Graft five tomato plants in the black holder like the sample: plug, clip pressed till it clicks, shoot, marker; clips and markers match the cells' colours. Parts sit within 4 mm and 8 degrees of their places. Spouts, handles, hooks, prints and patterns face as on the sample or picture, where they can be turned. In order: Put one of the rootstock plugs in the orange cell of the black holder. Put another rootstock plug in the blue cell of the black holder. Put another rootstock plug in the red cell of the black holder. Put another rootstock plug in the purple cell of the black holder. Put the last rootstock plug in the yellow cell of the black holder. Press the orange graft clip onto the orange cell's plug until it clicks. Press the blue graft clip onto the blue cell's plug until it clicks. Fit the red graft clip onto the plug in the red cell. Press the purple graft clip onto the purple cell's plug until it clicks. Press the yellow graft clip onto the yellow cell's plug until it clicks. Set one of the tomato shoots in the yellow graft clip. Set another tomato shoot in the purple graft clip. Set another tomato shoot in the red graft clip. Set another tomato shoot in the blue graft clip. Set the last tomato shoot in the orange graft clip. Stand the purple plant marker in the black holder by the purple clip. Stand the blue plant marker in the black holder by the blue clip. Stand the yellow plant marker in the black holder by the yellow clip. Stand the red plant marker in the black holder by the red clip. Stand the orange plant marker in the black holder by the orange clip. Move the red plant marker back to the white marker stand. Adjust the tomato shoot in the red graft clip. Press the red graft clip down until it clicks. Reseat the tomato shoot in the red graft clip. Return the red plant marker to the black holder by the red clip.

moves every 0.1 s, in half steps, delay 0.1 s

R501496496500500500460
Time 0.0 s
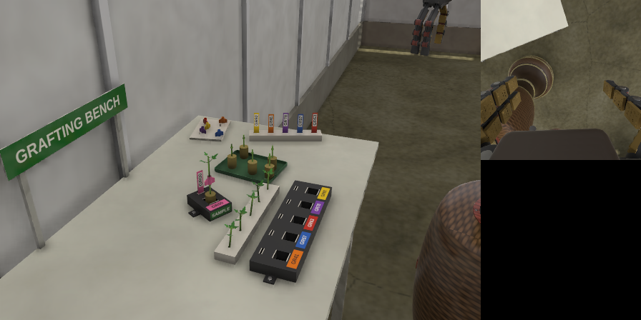C528 R626584562500600500563500578132e632479464

R493500496500500500460
R479504493500498500460
R458514489
R431524483500496500460
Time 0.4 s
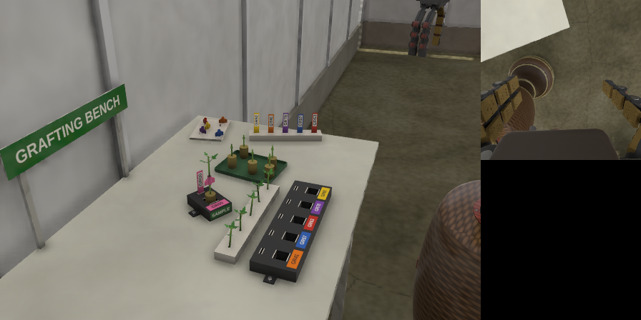C528 R623585562501600499562500578127e632479464

R411534478500494500460
R403538477501492502460
R400538475501492502460
R399538478501492502460
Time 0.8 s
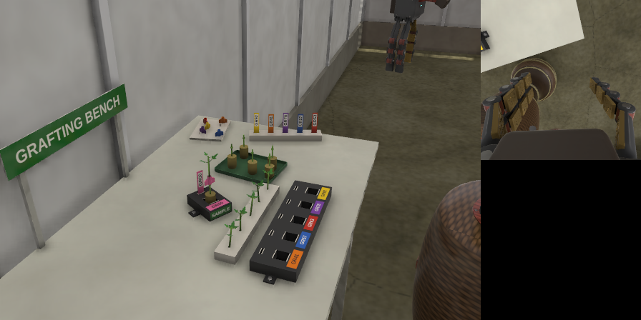C528 R605592558501600499559500581092e627480465

R397538478501492502500
R397538478501492502500
R397538478501492502500
R398538476501492502500
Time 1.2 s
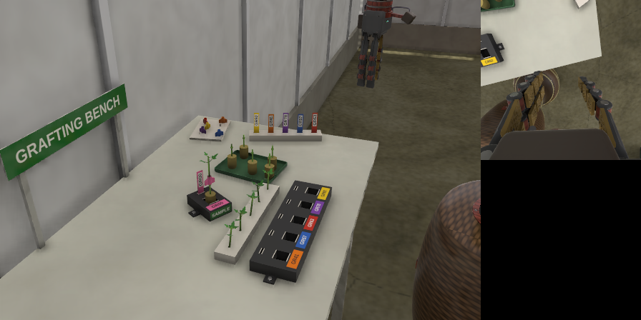C528 R583601554501600500554500584057e620482467

R398538476501492502500
R398538476501494502500
R397538478501494504500
R397538480501492504500
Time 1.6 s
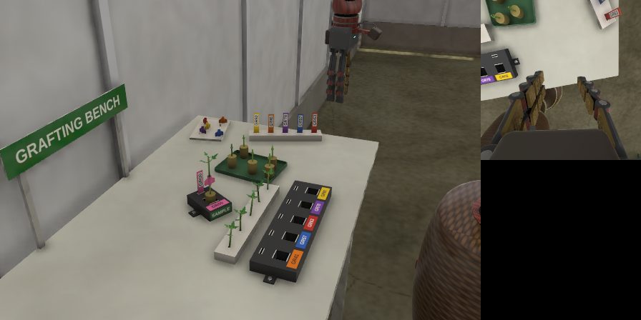C528 R562610549501600500550499586057e610486471

R399538478501492502500
R399538478501492502500
R397540478501492502500
R397540480499492502500
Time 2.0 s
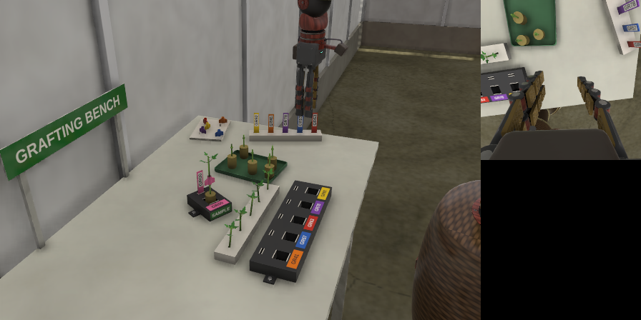C528 R543617545501600500546499589057e599491475

R399540480499492502500
R399538480501492502500
R403538479501494504500
R410538481501494504500
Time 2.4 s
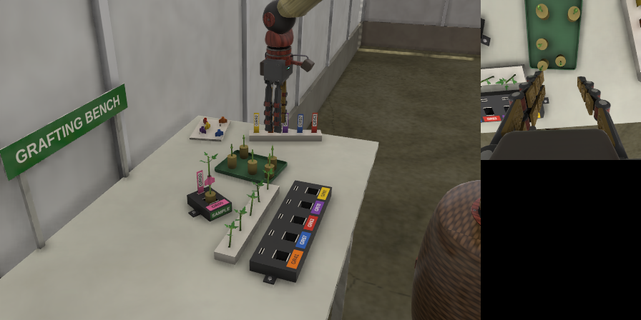C528 R519627540501600500540500592057e585500479

R428542486501494502500
R444546490501496502500
R467546494
R487538499
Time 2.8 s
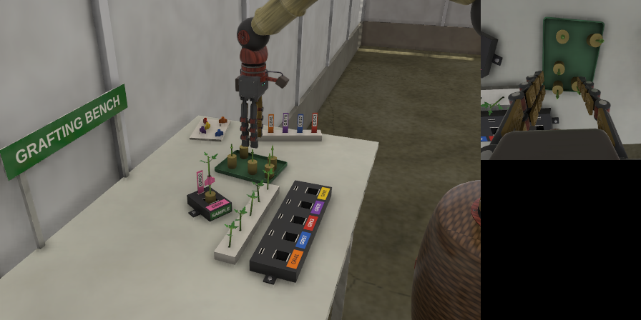C528 R505637537501600500537500593057e574508481

R501522502
R504506501
hold
hold
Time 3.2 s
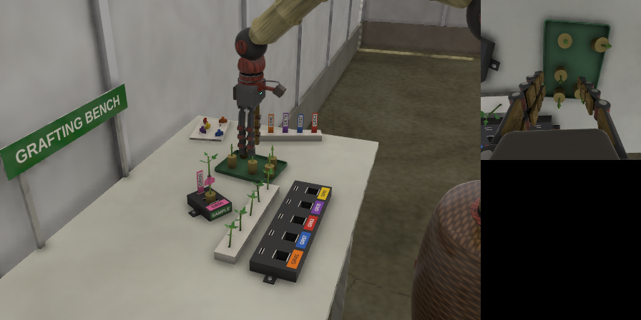C528 R504642537500600500537500593057e571511482

hold
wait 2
R504494501
hold
hold
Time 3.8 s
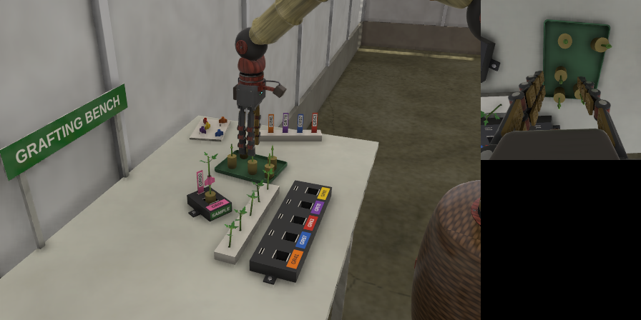C528 R504642537500600500537500593057e571511482

hold
R504510499500498500480
R504522499
R502540499
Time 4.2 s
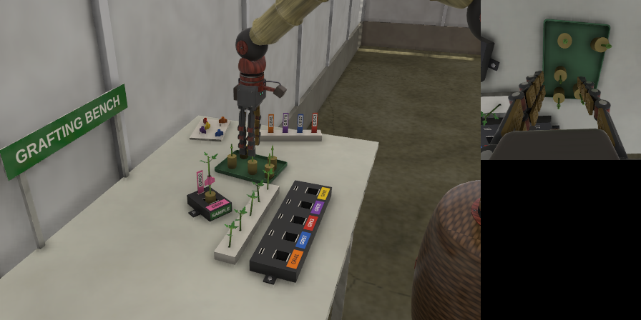C528 R504643537500600500537500593057e571512482

R502546499
R504546499
R502534501
R502526499
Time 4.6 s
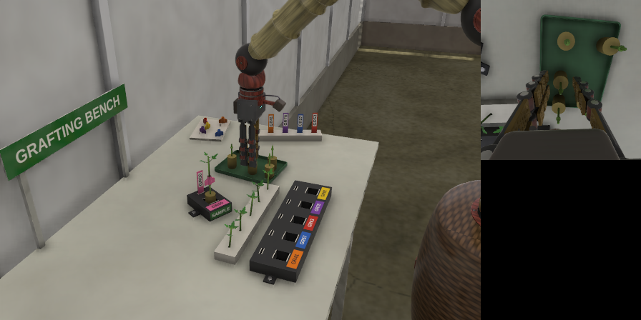C528 R504652537501600500537500593037e568516485

R502522499
hold
R504502501
hold
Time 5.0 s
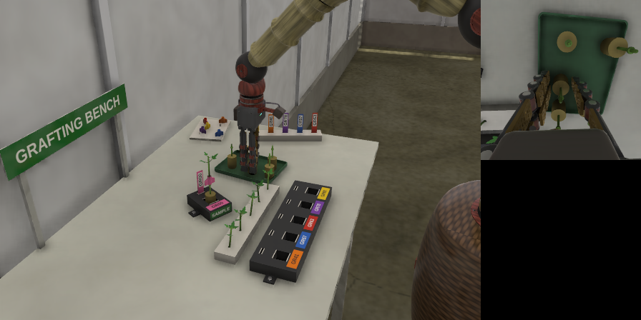C528 R504657537500600500537500593037e567519486

R504498499500500500487
hold
hold
hold
hold
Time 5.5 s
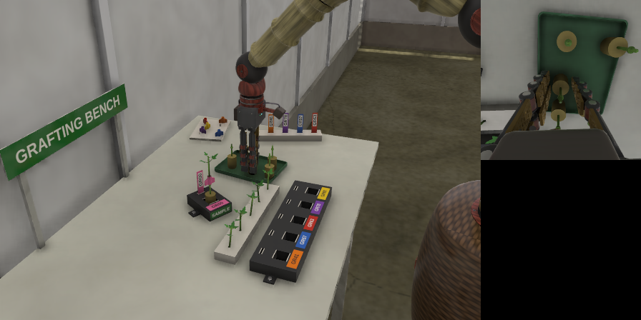C528 R504657537501600500537500593037e567519486

hold
hold
hold
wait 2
R502482499
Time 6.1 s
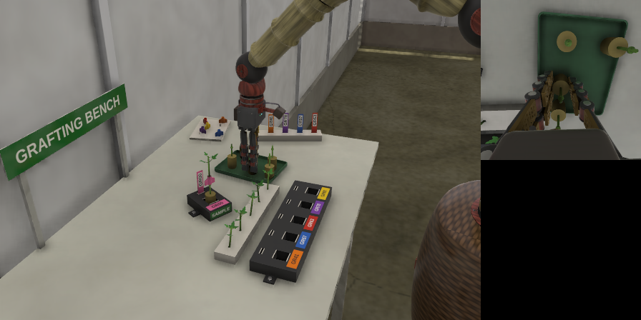C528 R504657537501600500537500593025e567519486

R502464499
R502432499
R505410495
R507404471
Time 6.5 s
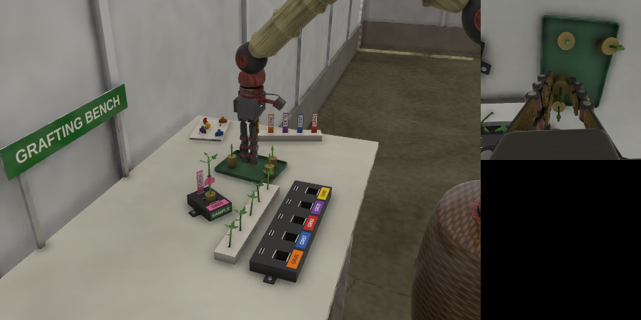C528 R504650537501600500537500593025e569516484

R509416442
R511442412
R513464395
R517486386
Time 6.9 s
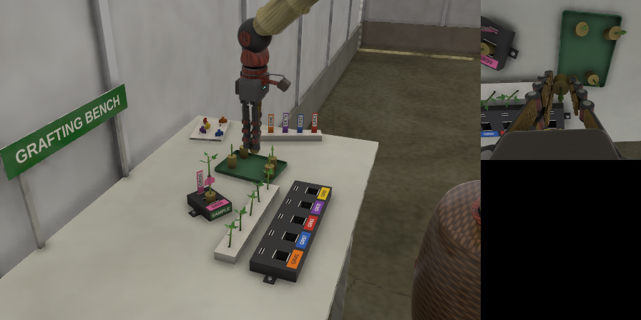C528 R506633524500600501537499593025e575504474

R517494386
R517500386
R515498386
R517500386
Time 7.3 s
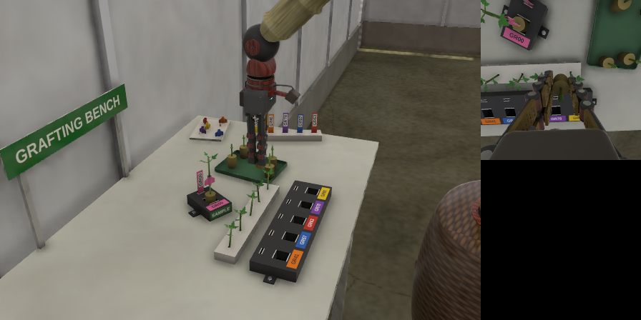C528 R508632503500600501537499593025e580496462

R517498386
R519498385
R517500386
R517500386
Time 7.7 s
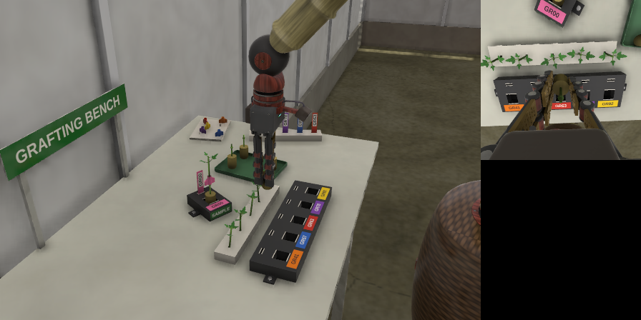C528 R512633476500600501537499593025e584492450

R515500386
R514504393
R515510401
R512518416
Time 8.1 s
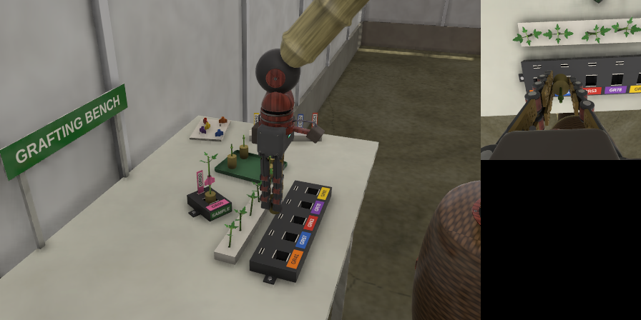C528 R515634453501600501537499593025e587489440

R510526429
R508542446
R506552459
R504548478
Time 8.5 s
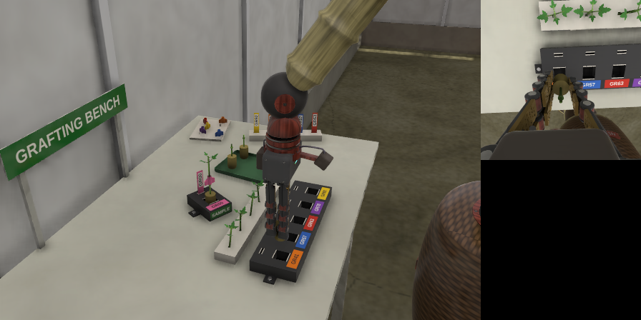C528 R516641439501600501537499593025e585491435

R504534491
R504516499
hold
hold
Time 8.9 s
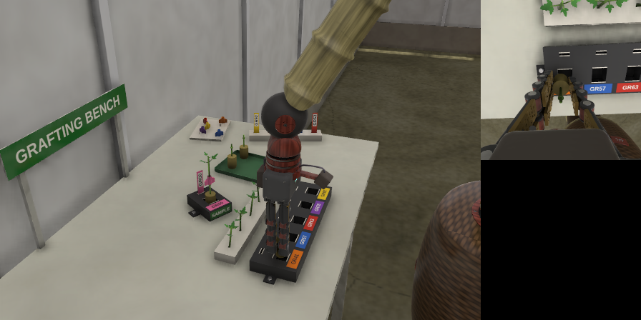C528 R517648437501600500537499593025e580494434

hold
R504504507
R504512514
R506520513
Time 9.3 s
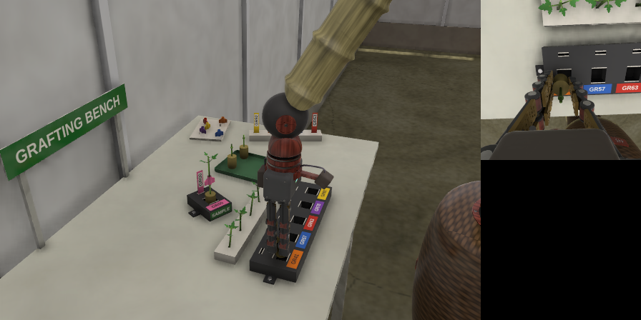C528 R517648438500600500537500593025e580494434

R504524507
R505526503
R502522499501502502511
R502512499
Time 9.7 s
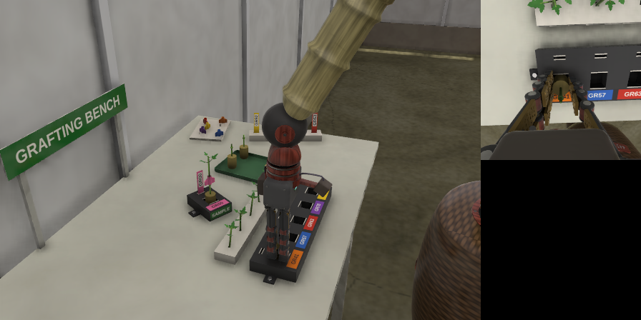C528 R517654440501600500537500593025e576497435

hold
R502504499500500500500
hold
hold
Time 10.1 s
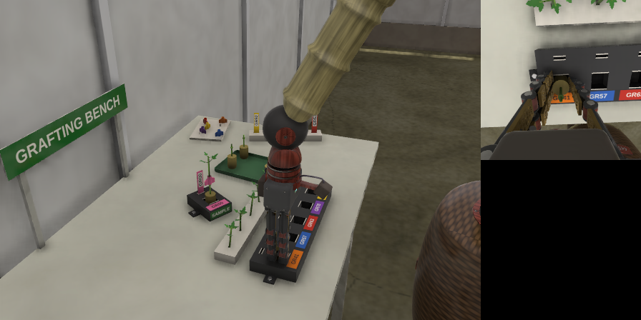C528 R517655440500600500537500593035e575498435

hold
hold
R502490501
R502474501
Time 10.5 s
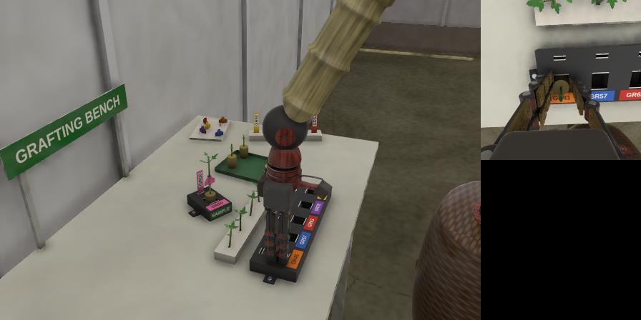C528 R517655439500600500537500593035e575498435

R502442501
R505418503
R506414521500504500500
R504430546500508500500
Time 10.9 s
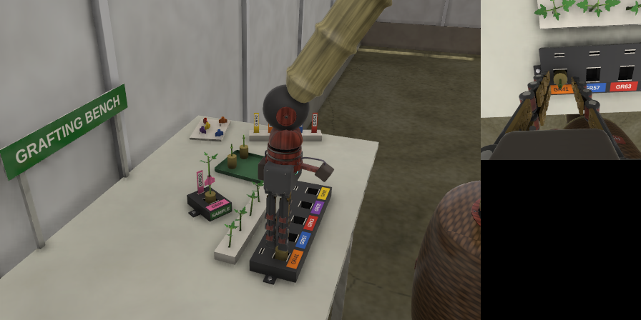C528 R517643440500600500537500593037e582493435

R501458579500512500500
R500480599499516498500
R501490612499518498500
R504492613502518499500
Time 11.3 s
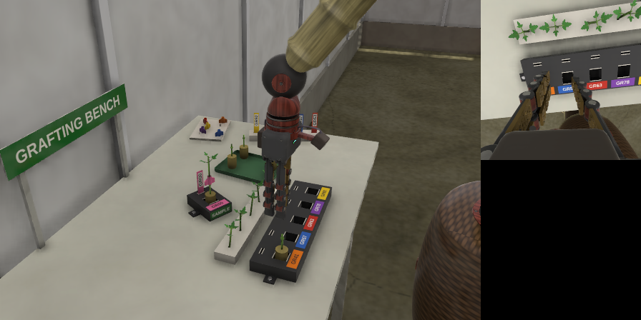C528 R517636457500600499546501589037e587489440

R506494612502518501500
R506494612502518501500
R504494613502520499500
R502494613502518499500
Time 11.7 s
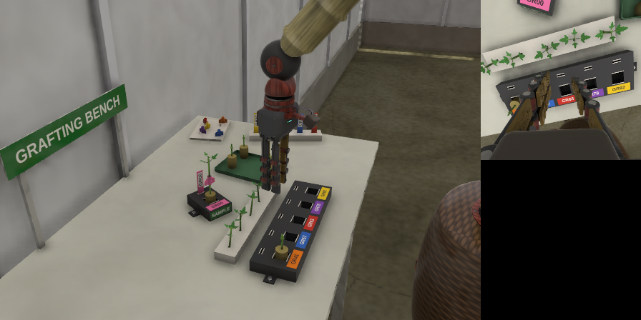C528 R517635480500600499557501582037e586491450

R502494613502518499500
R504494613502518499500
R504494613502518499500
R503496611504518501500
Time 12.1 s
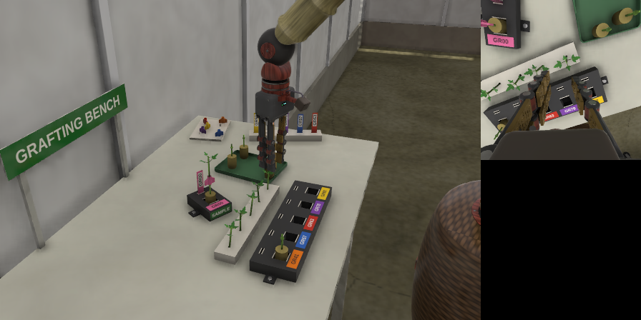C528 R517634504500600499568501574037e584494461

R502498607504518501500
R504502600502518499500
R504514584502514499500
R503528564502510501500
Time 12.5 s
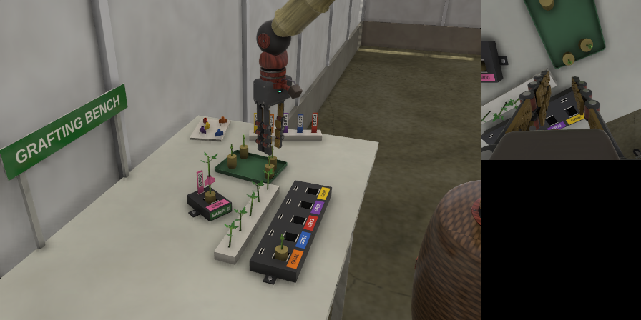C528 R517635525500600499576500564037e582500472

R503534532
R503530510
R500514500
hold
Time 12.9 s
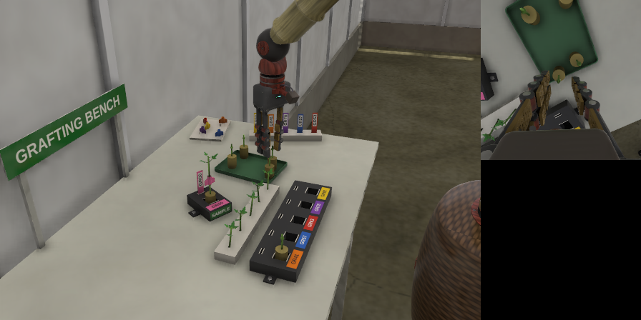C528 R517642532500600500578500562037e579505478

R502496499
hold
R502500499
R502508499
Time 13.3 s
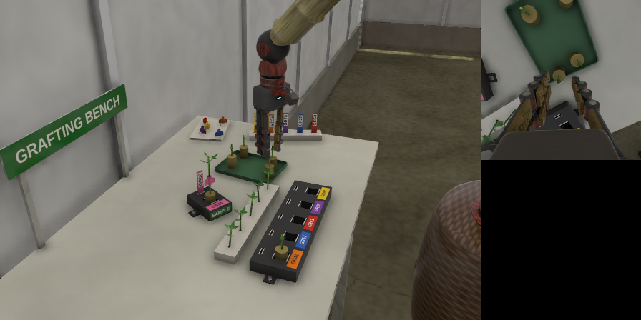C528 R517642532500600500578500562037e579505478

R501518498
R501528496
R500534494
R503536495
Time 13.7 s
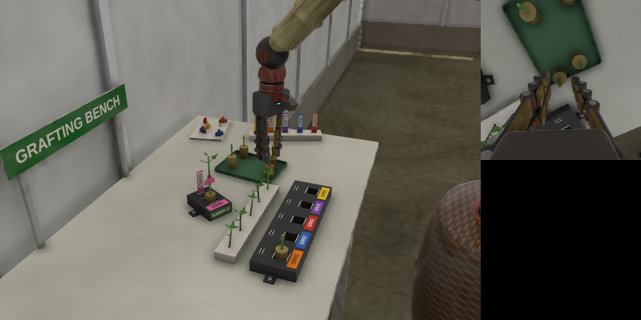C528 R516647531500600500578500562037e577507479

R503532497
R502524499
R502518499
hold
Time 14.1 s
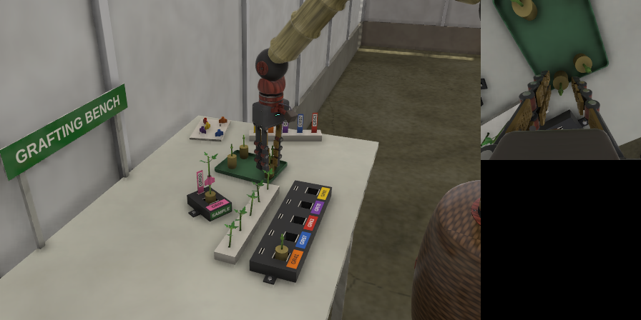C528 R516653531500600500578500562037e575510481

R504502499
hold
R504498499500502500487
hold
